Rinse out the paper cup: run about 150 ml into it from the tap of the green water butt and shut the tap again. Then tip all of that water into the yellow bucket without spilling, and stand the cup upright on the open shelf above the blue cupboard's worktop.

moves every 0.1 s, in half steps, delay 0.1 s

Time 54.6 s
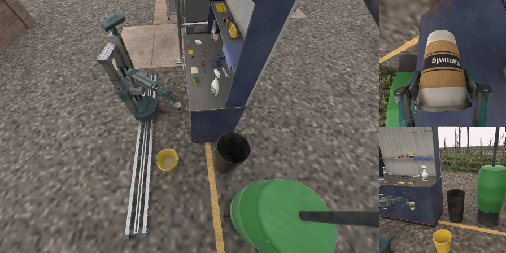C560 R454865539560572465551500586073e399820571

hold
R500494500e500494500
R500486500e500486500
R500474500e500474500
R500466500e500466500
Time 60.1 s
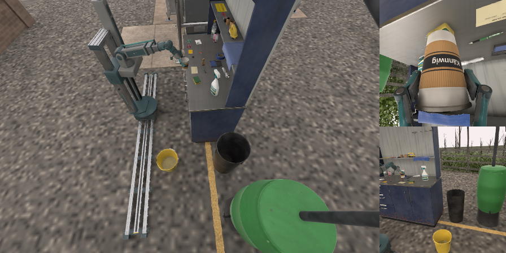C560 R483737585566573482527500596073e421704598

R569382602499482498500
R567384603500482500500
R569384602500482500500
R572386599500482500500
R576386598500482500500
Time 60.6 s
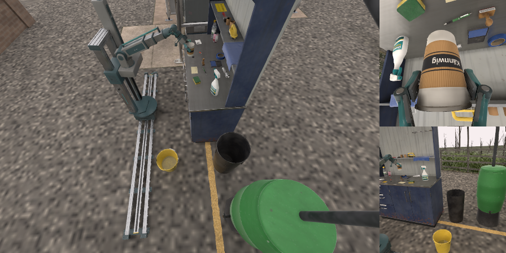C560 R498711608568573490514500599073e435682612

R579388599502484499500
R585388597502484499500
R588390596501484497500
R593394593499482498500
R599398589500482500500
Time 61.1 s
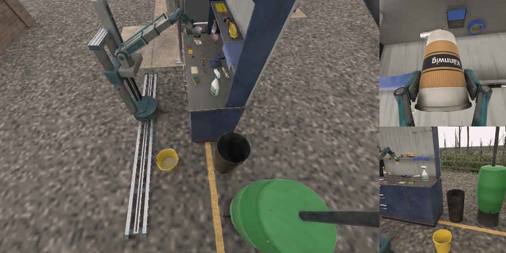C560 R516687629569573499502500600073e453659627

R608402586500482500500
R615408580500484500500
R618422570500488500500
R616438556
R600458538501496497500
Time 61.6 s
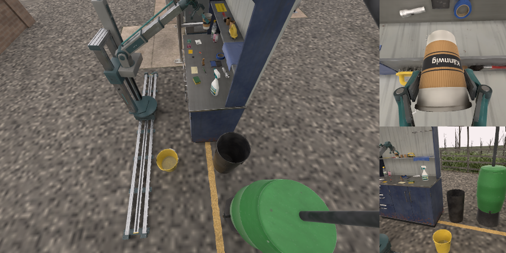C560 R540667646568573506490501600073e477639639

R578478522
R547492509
hold
R504498501500500500500
hold
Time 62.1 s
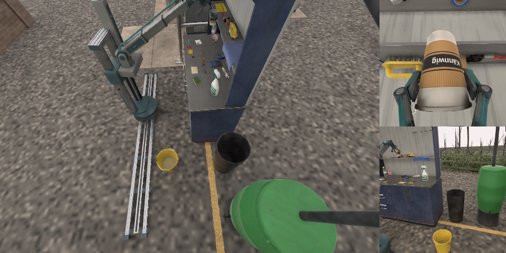C560 R553663651569572508489500599073e492633643

hold
hold
hold
R499500498
R501500497
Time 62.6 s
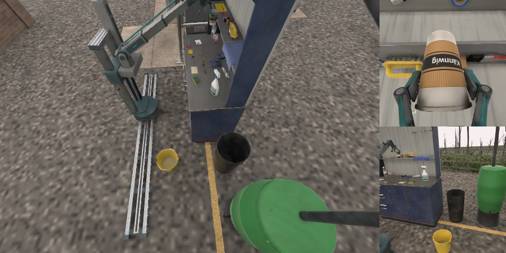C560 R553662651568573507489500599073e492633643

hold
hold
hold
R528502502
R560504504
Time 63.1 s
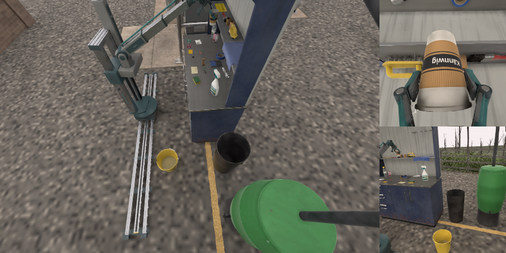C560 R553662650568572507489500599073e492633643

R593508509
R608512511
R612518511
R609524513
R591532510
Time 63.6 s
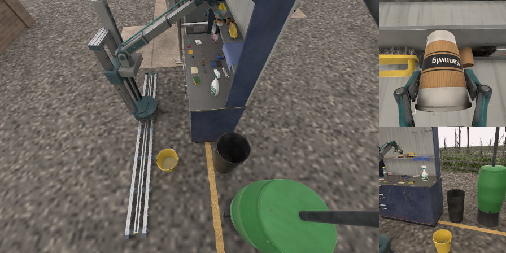C560 R573665652568573507489500599073e510634645

R565538507
R537540505
R520536502
R509524501
hold
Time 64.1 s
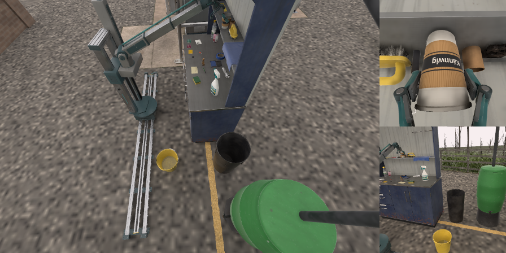C560 R585673654568573507489500599073e523641647

R500502500
hold
hold
R500500500500500500523
hold
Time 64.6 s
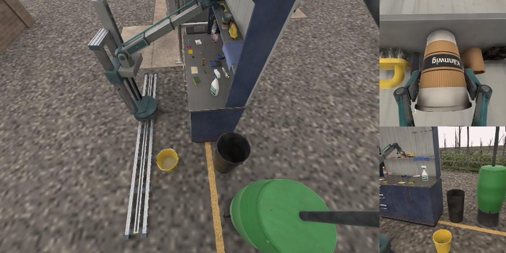C560 R585674654568573507489500599073e523642647

hold
hold
hold
hold
R497498499
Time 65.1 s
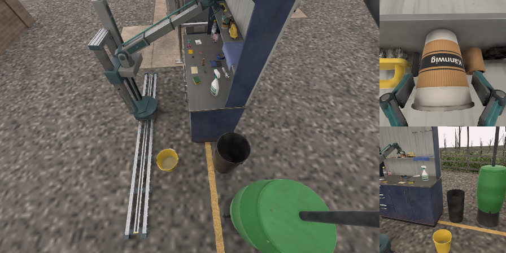C560 R585674654568572507489500599096e523642647

R482490497
R460480493
R436472490
R417468490
R394466489
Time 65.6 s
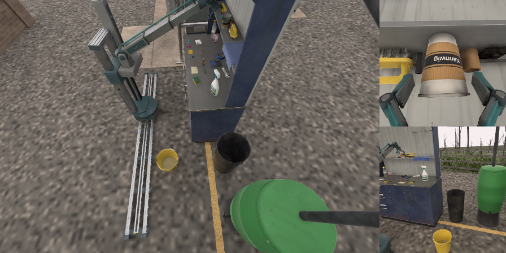C560 R578670653568572507489500599096e518640646

R371462488
R357466485
R362472486
R388482489
R418488492
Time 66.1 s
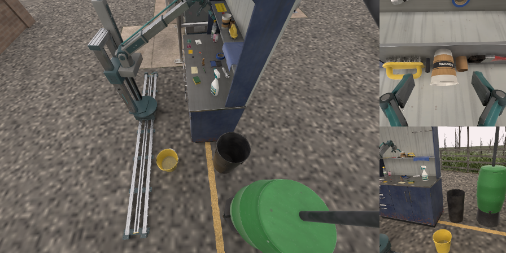C560 R550663650569572507489500599096e492634643

R455494495
R480498498
hold
hold
hold
